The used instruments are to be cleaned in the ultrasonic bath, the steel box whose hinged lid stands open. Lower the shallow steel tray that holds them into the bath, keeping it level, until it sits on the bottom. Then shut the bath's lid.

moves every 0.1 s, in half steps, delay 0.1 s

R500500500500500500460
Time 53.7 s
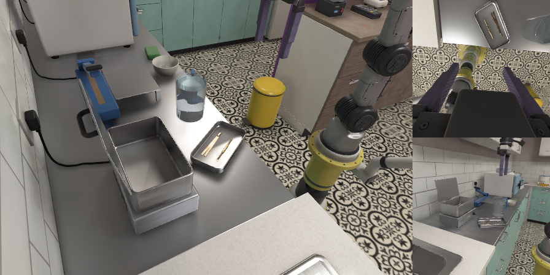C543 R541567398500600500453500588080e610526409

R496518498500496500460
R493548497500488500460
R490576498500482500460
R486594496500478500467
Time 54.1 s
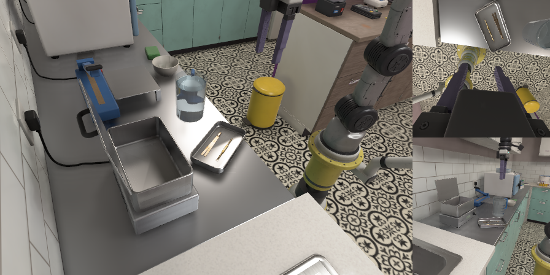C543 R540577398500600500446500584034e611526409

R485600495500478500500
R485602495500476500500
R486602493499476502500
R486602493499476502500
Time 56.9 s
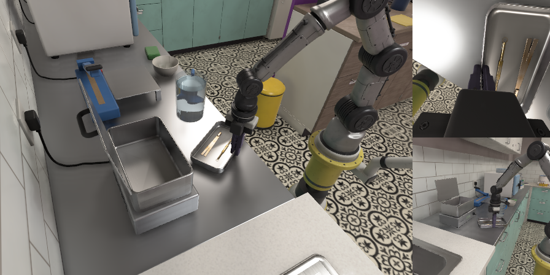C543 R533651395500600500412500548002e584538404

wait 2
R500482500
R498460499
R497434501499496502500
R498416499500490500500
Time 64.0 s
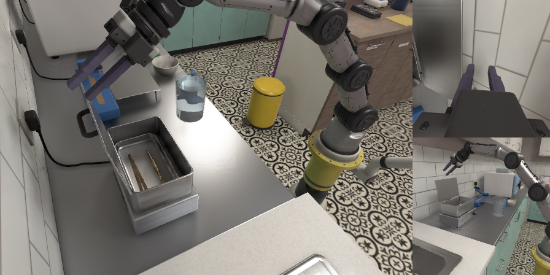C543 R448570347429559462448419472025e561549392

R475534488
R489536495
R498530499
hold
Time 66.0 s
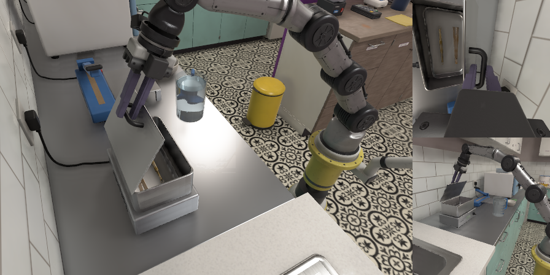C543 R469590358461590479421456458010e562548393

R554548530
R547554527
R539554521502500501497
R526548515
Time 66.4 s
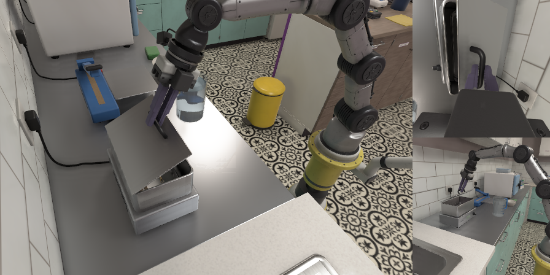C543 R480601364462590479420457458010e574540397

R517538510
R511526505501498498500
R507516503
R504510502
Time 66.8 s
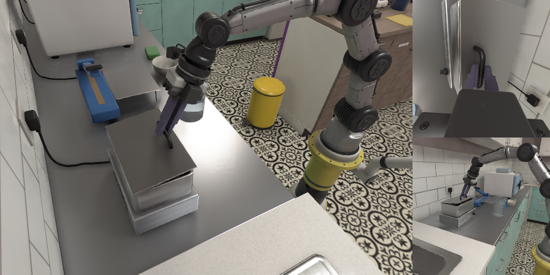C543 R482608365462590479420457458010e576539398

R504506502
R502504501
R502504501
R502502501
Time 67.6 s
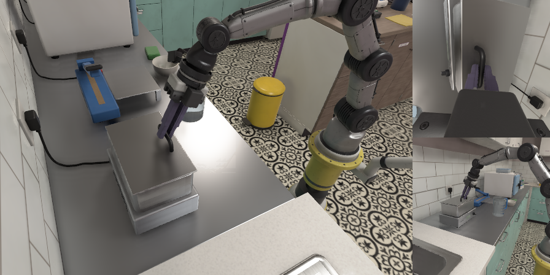C543 R483610365462590479420457458010e576539398

hold
R500500500500500500516
hold
hold
hold
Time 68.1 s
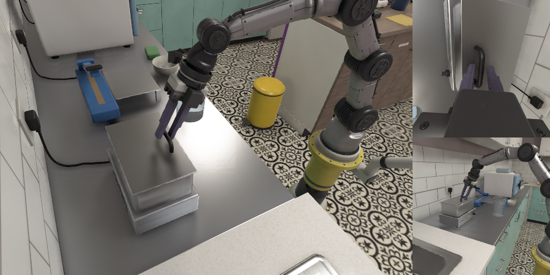C543 R483610365462590479420457458026e576539398

R502498501
R509482504
R517460510
R526434515
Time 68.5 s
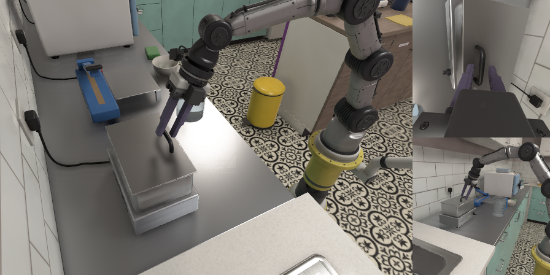C543 R485606367462590479420457458026e578538399

R533418518
R537410520
R535416519
R528432516
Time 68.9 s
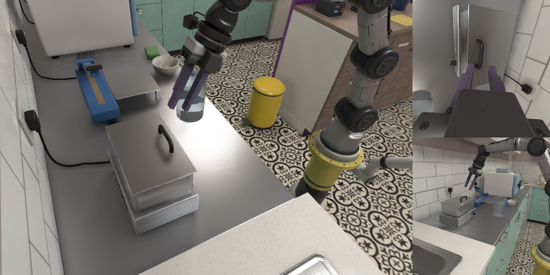C543 R493587371462590479421457458026e587533402

R519454511
R509478504
hold
R500500500
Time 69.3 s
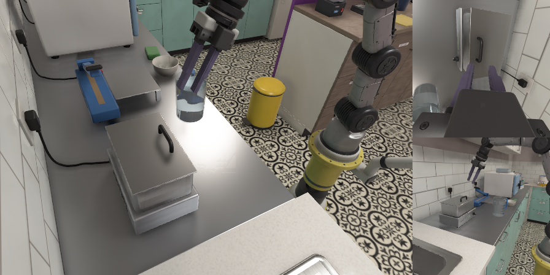C543 R495581372462590479420457458026e590531403

hold
hold
hold
hold
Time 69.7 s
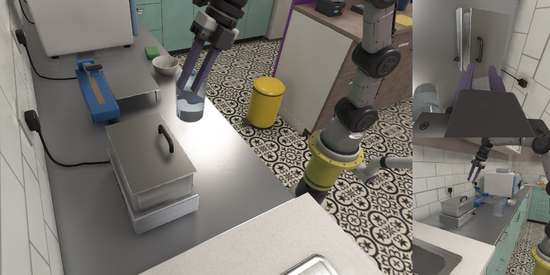C543 R495581372462590479420457458026e590531403

hold
hold
hold
hold
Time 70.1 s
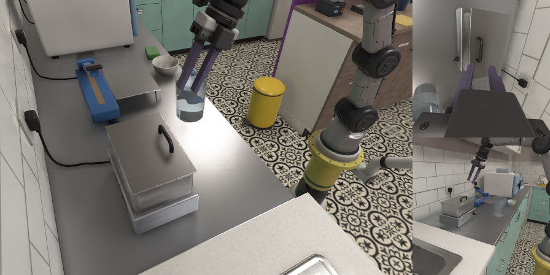C543 R495581372462590479420457458026e589531403

done
